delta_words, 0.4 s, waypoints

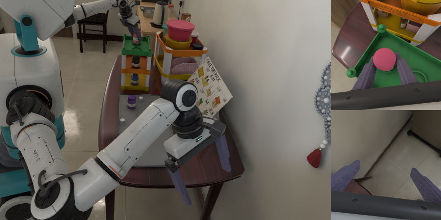R 168 517 429, 41 91 -10, -75 27 -60, 128. L -102 572 1526, 34 87 36, 72 0 -69, 44. Base. Camera 1626, 7 58 81, 99 -12 0

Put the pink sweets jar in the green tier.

R right 0 L down 10 near 1 tipaway 0 close 11 B500500500
